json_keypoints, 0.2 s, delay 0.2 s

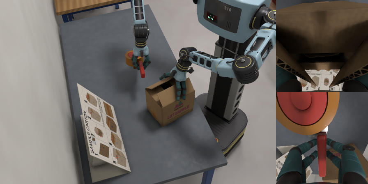R 403 -290 943, 18 10 -98, -78 62 -8, 15, tips 18 -16 130, 19 15 130, -19 16 130, -19 -16 130. L 427 -43 955, 40 -12 -91, 29 96 0, 112, tips 18 85 119, 19 -87 118, -19 -82 121, -19 82 121. Base. Camera 1220 618 2192, -41 -49 -77, -70 71 -7
{"right": {"points": [381.2, -301.6, 1060.7, 416.3, -300.5, 944.6, 388.9, -278.5, 941.9], "thumb": [18.3, -16.0, 129.9], "index": [18.6, 15.4, 130.4], "middle": [-18.6, 15.6, 129.8], "ring": [-18.6, -15.7, 130.3]}, "left": {"points": [378.8, -28.4, 1064.1, 446.0, 19.8, 955.1, 408.2, -106.3, 955.5], "thumb": [18.5, 84.7, 119.4], "index": [18.6, -87.4, 117.9], "middle": [-18.6, -81.8, 121.3], "ring": [-18.6, 81.8, 121.3]}, "base": [0.0, 0.0, 0.000]}

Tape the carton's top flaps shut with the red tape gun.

{"right": {"points": [407.5, -306.8, 1072.4, 451.5, -295.8, 960.9, 437.3, -280.8, 958.7], "thumb": [18.3, 7.1, 118.8], "index": [18.6, -21.2, 107.0], "middle": [-18.6, -19.9, 107.6], "ring": [-18.6, 20.6, 107.1]}, "left": {"points": [413.1, -15.8, 1059.1, 494.1, 12.1, 952.4, 425.4, -100.2, 952.1], "thumb": [18.5, 82.0, 121.3], "index": [18.6, -78.1, 123.8], "middle": [-18.6, -79.4, 122.8], "ring": [-18.6, 79.5, 122.8]}, "base": [0.1, 0.1, 0.000]}
